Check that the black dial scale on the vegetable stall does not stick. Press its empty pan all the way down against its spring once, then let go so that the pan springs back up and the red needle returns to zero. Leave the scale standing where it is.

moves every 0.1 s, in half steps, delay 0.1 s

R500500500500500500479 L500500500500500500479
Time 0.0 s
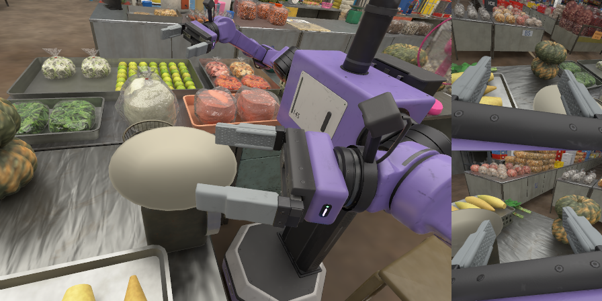C538 R469550428439507421422476558094e555581527 L499544299401507515514497599094e626578272

R502504486502500498500 L497506510498500498500
R504512462507500495469 L491514527495502491466
R510522429513498489500 L482528550492504485500
R515532401518498486479 L476542570488504479478
R519538383522498482500 L475554582485506474500
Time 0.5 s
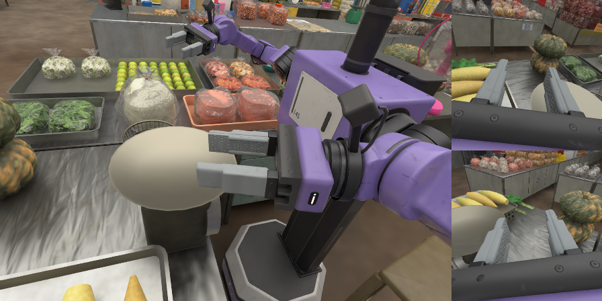C538 R470553421440513421421476556037e551577527 L497547305402513516516500599037e624575271

R522542376522498482479 L476560586485506472480
R524544376522500482500 L478562584485506472500
R524546378522500480491 L480564584485506472491
R524550378524498481500 L478566584483506472500
R522552380524498481500 L479568582483506472500
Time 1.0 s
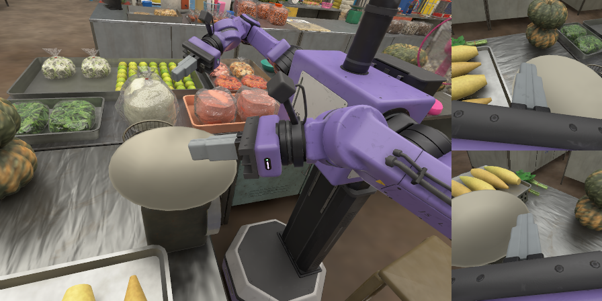C538 R474562394444535425417479551000e528553518 L492561323408535517521507598000e612560267

R520558381524498483500 L475568578485506472500
R517562383522498482500e420434368 L475572574485506472500
R510564392522498482500 L473572563485506472500
R503564406520498484500 L472568553487506474500
R496558427516498486500 L471558539490504479500
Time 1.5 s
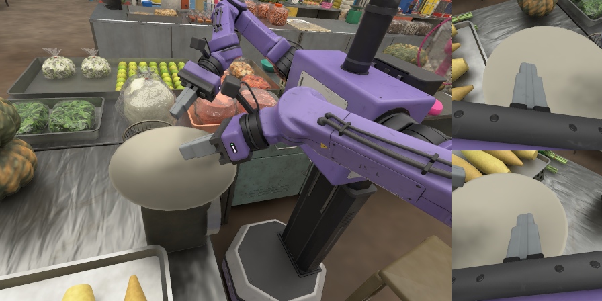C538 R477575368452555432413482547000e509534492 L487576340418555515527514595000e592541271

R492550447513500489500 L475546525492504485500
R491534469509500493500 L482530514495504491500
R496518485 L491514505496502496500
R498506496
hold
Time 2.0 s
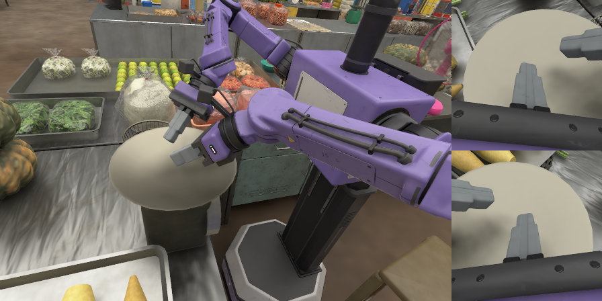C538 R476584359456563436412484545000e503532476 L482584344424564514530516594000e580536275

hold
R500504500 L500504502
R500524500 L500524502
R500548500 L500548500
R500566502 L500566500
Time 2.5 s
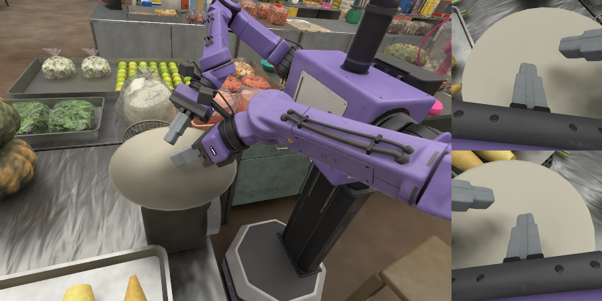C538 R476586359456563436412484545000e502533476 L482586344424564514530516594000e580536275

R500570502 L500570500
R500564500 L502564500
R500550500 L502552502
R502532500 L502532500
hold
